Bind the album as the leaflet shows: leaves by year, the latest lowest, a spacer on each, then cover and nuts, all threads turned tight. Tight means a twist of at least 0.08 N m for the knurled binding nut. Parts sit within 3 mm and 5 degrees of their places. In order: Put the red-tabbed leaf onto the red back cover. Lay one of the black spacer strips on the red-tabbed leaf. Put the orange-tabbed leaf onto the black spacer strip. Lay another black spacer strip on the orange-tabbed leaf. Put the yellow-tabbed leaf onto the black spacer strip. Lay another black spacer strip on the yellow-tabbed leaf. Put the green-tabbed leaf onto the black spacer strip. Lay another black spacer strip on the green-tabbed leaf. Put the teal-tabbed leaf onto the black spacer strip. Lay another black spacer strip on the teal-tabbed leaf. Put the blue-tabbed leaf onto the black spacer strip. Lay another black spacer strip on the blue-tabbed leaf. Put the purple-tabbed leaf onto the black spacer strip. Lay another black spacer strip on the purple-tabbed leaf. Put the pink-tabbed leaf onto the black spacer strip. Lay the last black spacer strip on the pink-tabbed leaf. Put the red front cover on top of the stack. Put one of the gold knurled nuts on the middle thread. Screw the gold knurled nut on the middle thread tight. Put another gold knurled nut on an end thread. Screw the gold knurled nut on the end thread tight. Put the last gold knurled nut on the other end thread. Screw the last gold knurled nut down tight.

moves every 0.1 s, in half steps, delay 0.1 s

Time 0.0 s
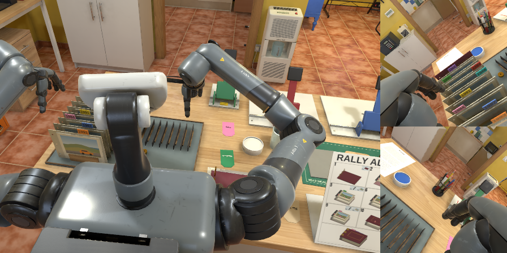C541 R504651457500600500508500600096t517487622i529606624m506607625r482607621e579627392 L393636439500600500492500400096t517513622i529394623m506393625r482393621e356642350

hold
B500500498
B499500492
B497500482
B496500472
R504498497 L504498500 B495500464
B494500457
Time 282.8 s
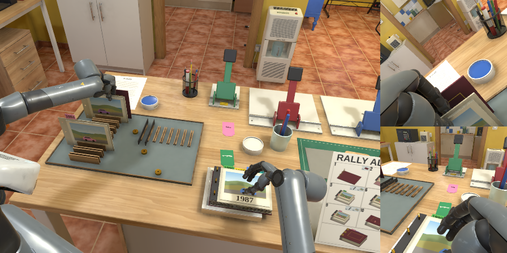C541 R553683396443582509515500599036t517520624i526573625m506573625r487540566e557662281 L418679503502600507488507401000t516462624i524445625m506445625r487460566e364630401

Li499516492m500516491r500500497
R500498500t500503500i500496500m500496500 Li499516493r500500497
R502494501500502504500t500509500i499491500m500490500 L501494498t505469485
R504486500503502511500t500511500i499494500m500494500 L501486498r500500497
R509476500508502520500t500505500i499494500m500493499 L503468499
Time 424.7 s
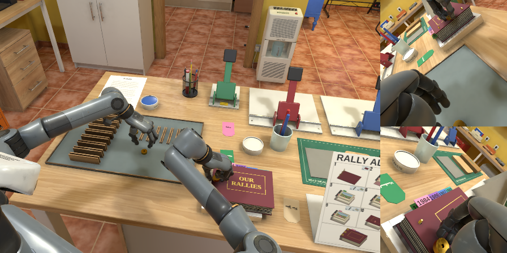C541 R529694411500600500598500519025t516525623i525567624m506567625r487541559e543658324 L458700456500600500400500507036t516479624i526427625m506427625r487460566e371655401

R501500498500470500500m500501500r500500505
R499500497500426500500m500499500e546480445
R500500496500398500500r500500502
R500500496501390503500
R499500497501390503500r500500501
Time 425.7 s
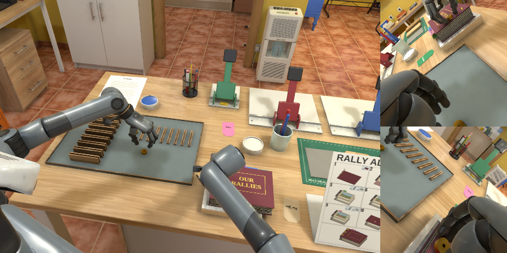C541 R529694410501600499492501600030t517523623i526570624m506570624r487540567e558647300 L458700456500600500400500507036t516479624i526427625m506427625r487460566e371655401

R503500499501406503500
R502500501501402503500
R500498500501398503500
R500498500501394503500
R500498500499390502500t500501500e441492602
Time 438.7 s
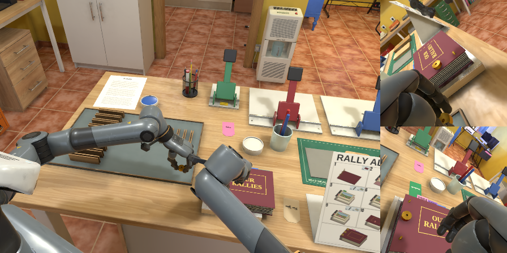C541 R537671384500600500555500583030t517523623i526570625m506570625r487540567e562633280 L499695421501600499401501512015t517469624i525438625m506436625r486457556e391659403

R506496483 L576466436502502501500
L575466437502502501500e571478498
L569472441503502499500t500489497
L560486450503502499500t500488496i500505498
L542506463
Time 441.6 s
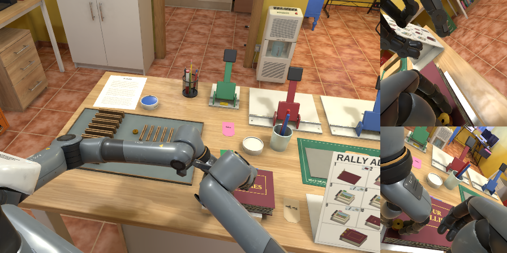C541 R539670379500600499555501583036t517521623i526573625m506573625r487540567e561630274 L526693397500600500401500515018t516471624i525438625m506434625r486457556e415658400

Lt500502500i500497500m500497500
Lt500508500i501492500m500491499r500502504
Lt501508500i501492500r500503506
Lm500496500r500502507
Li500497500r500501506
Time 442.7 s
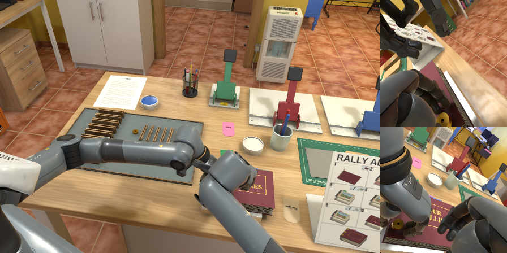C541 R539670379500600499555501583036t517520623i526573625m506573625r487540567e561630274 L526693397500600500401500515037t517480624i526427625m506427625r487460567e415658400

R498502504500498500500 L484474519500490500500
R495504513500492500500 L466480541500478500500
R492510529498484499500 L452494559499468502500
R488516545497476501500 L446510566499466502500
R485522551497468501500 L444522570499464502500
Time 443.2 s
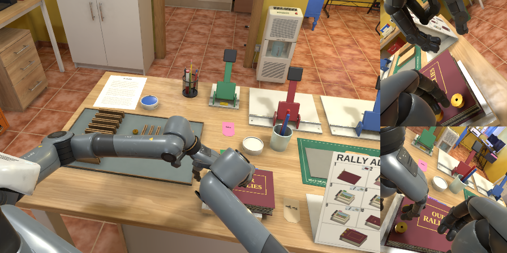C541 R538671384500600498548501588036t517520623i526573625m506573625r487540567e562632277 L518689407499600500400499497037t517480624i526427625m506427625r487460567e409657402

R484524548497464501500 L444524570500464500500
R483524534499464502500 L443522567500464500500e447504502
R484522519502466501500 L442522569499464502500
R483520507502466501500 L441520571499464502500
R484518505504464502500 L441516571500464500500
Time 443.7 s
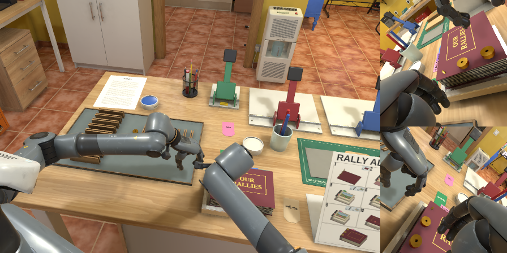C541 R533678393500600496517503598036t517520623i526573625m506573625r487540567e562637285 L502695426498600499407498464037t517480624i526427625m506427625r487460567e394659403

R483514507504464502500 L440512573500464500500
R484512510502464501500 L439512574500464500500
R482512513502466501500e500498509 L439510574500464500500
R484514514504466502500e499504511 L440508573500464500500
R488518510502472501500e498512513 L439504570500464500500
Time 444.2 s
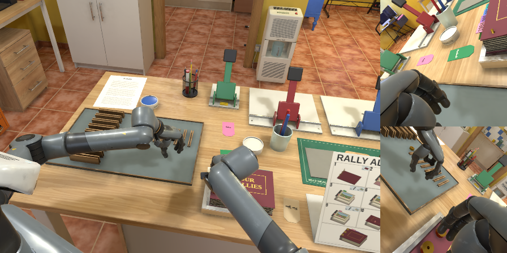C541 R529682396501600499484501599036t517520623i526573625m506573625r487540567e561638286 L485699445499600497424498435037t517480624i526427625m506427625r487460567e384661402

R493522505502482501500e499508506 L438500567500464500500
R495520502e499510502 L437498566502464501500
R499508502500498500500e500502500 L438494565502464501500
L436492564502464501500
L437490562502464501500
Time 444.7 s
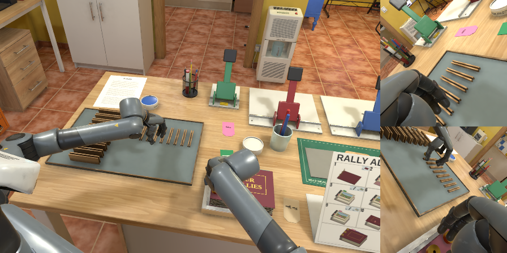C541 R527686397500600499472501596036t517520623i526573625m506573625r487540567e561640288 L468698464500600497451498413037t517480624i526427625m506427625r487460567e378659401

L435490561504464500500e486488502
L436490559504466500500e487486503
L437494557503466499500
L439502558502466501500
L452512545502472501500
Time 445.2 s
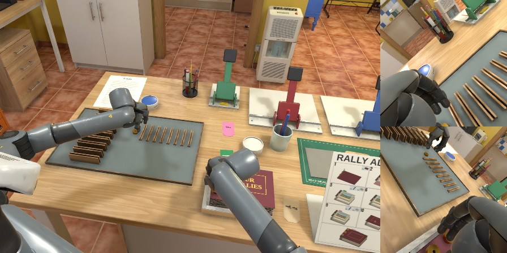C541 R527686397500600499472501596036t517520623i526573625m506573625r487540567e561640288 L450696480500600499482499402037t517480624i526427625m506427625r487460567e375657401

L473520527502482501500
L486520513502492501500
hold
hold
L501500498
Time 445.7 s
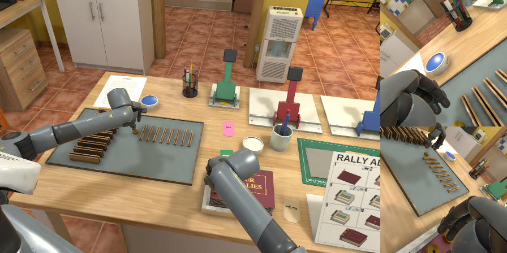C541 R527686397500600499472501596036t517520623i526573625m506573625r487540567e561640288 L445700486500600500494500400037t517480624i526427625m506427625r487460567e376658401

hold
Re499514497
Re497528501
Re496540500
Re494542504
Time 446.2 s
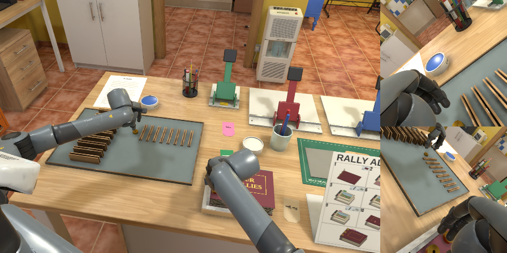C541 R527686397500600499472501596036t517520623i526573625m506573625r487540567e561643288 L445700486500600500493500400037t517480624i526427625m506427625r487460567e376658401

hold
hold
hold
R500500500500458500500
R500500500502416501500
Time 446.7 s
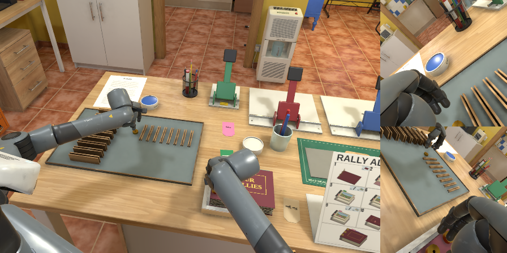C541 R527686397501600499469501595036t517520623i526573625m506573625r487540567e560648289 L445700486500600500493500400037t517480624i526427625m506427625r487460567e376658401

R502498501502396501500 L500500500
R502498501502390501500
R500496500501388503500
R500496500499388502500
R501498503500390500500
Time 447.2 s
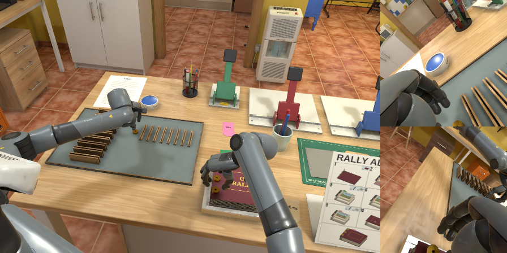C541 R528686397500600501404500526036t517520623i526573625m506573625r487540567e556650304 L445700486500600500493500400037t517480624i526427625m506427625r487460567e376658401

R501498503500392500500e450480598
R500498500498424499500
R500498500498468499500e484484528
hold
hold
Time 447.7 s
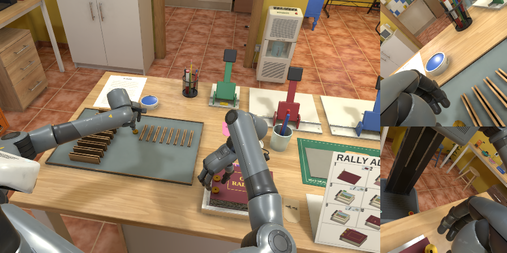C541 R528686397500600500407500463036t517520623i526573625m506573625r487540567e547646323 L444700486500600500493500400037t517480624i526427625m506427625r487460567e376658401

hold
hold
R500506500
R501514498t500505500i500498500m500498500r500500499
R501526498t500502500r500501500
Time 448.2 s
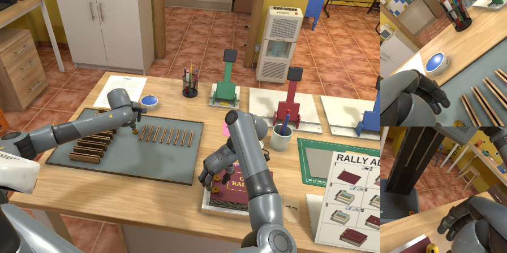C541 R528687397500600500407500463036t517521623i526573625m506573625r487540567e547646323 L444700486500600500493500400037t517480624i526427625m506427625r487460567e376658401

R501530498t500504500r500500499
R500526500t501509498i500495499m500495498r500500498
R500518500t500501500i500499500m500498500r500499500
R501510498t500505499i500496499m500496499r500500499
R501504498t499495501i500501500m500502501r500500502
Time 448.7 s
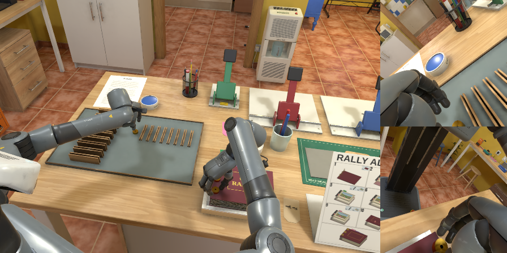C541 R528693397500600500407500463025t517527623i526569624m506568624r487540566e547649323 L445700486500600500493500400037t517480624i526427625m506427625r487460567e376658401

hold
Rt500499501i500500501m500499501r500500501
Rt500504500i500497500m500495500
Rt500505500i500496500
Rt500504500i500495500m500495500
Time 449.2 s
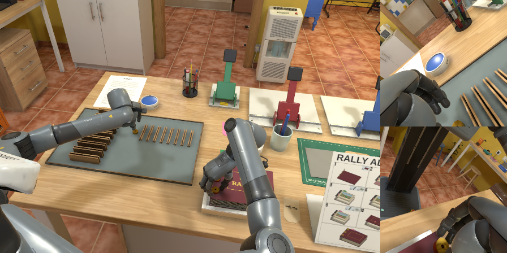C541 R528693397500600500407500463023t517527623i525567624m506566625r487540567e547649322 L445700486500600500493500400037t517480624i526427625m506427625r487460567e376658401

Rt500503500m500495500
Rt500498500i500496500m500501500
Ri500495500m500501499
hold
Rt501504499i500499499m500497499
Rt501510498i500497498m500494499r500500498
Rt501515497i500495498m500492498r500500497
Rt501510498m500494498r500500497
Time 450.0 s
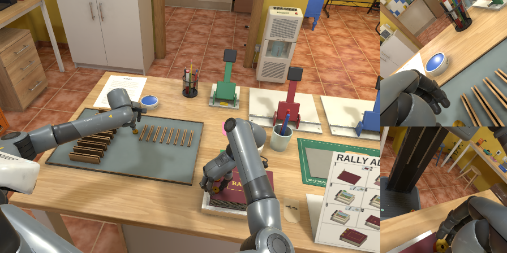C541 R528693397500600500407500463017t517529623i525562624m506564624r487540566e547649322 L444700485500600500493500400037t517480624i526427625m506427625r487460567e376658401

Rr500500497
Rr500500497
Rr500500497
Rr500500497
hold
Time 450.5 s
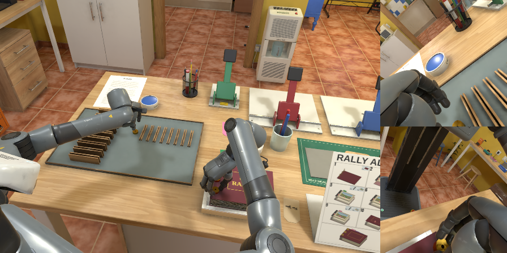C541 R528693397500600500407500463016t517530623i525562624m506563624r487540561e547649322 L445700485500600500493500400037t517480624i526427625m506427625r487460567e376658401

R500500500500508500500r500501497
R500500500500546500500
R498500499500588500500e544510424
R499500497500608500500t500510498m500494498r500501499
R499502497500610500500t500512496i500494498m500493497
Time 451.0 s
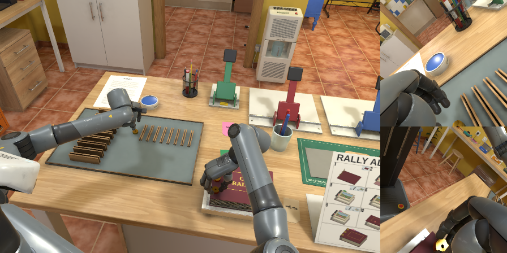C541 R528693397501600500400501496016t517530623i525562624m506563624r487541557e552651314 L444700486500600500493500400037t517480624i526427625m506427625r487460567e376658401

R500502500500612500500t501513496m500492497r500502499
R500502500500610500500t502513496i499493498m500491497
R501502498500606500500
R500502500500604500500e507506452
R498502499501604498500e491552473
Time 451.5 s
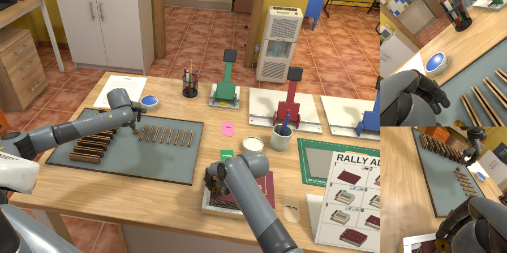C541 R528693397501600499445501583016t517531623i525562624m506564624r486543556e559650291 L444700485500600500493500400037t517480624i526427625m506427625r487460567e376658401

R500502500501608498500
R500502500501612498500
R500502500501612498500t501511497i500494498m500493497
R502502501499612497500t500505499i500498499m500497499
R502502501498608499500t500499500i500501500m500501500
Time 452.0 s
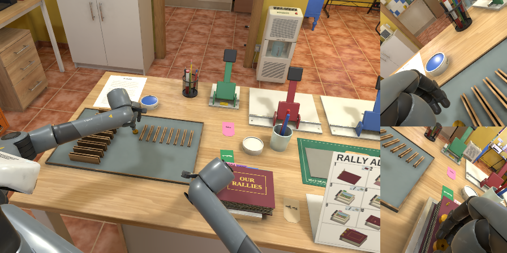C541 R528693397500600500541500591016t517531623i525562624m506563625r486543556e556662293 L444700486500600500493500400037t517480624i526427625m506427625r487460567e376658401

R500500500499574497500t500499500i500501500
R501500498499532497500t500499500i500502500m500502500
Rt500498500i500502500m500502500
Rt500496500i500505500m500505500
Rt500495500i501506500m500504500r500499504
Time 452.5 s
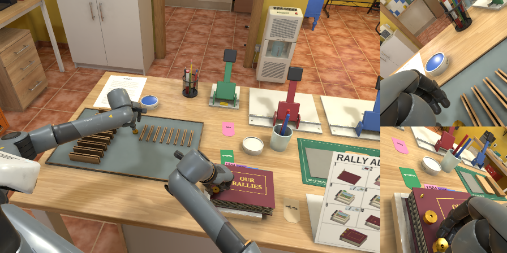C541 R528693397500600500582500557021t517528623i525565624m506566625r486543556e550667305 L445700486500600500493500400037t517480624i526427625m506427625r487460567e376658401

Rt500497500r500497506
R499500502500496500500i500502500r500498507
R497500501500462500500r500499506
R496500498500418500500r500500504
R497500496499396502500
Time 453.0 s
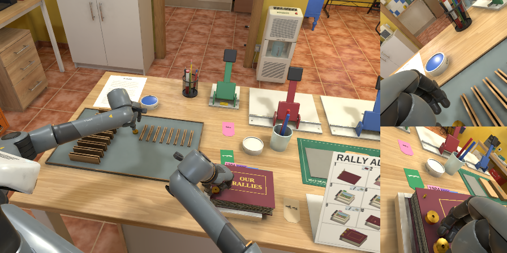C541 R528693398500600499575500566030t517524623i526570624m506570625r487541564e551666303 L444700486500600500493500400037t517480624i526427625m506427625r487460567e376658401

R500498496501390503500r500500501e531460431
R501498498503390504500
R501498498504392502500
R503498499502396501500e513458497
R503498499501398503500
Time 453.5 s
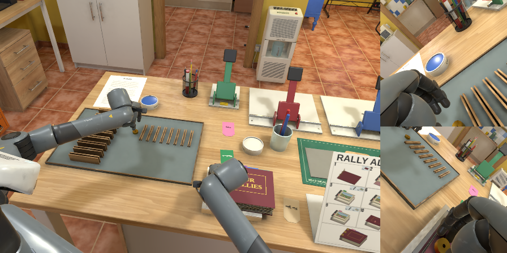C541 R527694397501600499486501599030t517524623i526570624m506570625r487541566e558657288 L445700485500600500493500400037t517480624i526427625m506427625r487460567e376658401

R502498501501396503500r500500501
R502498501501392503500
R502496501501388503500
R500496500501388503500
R500498500499390502500t500504500i500496500m500495500
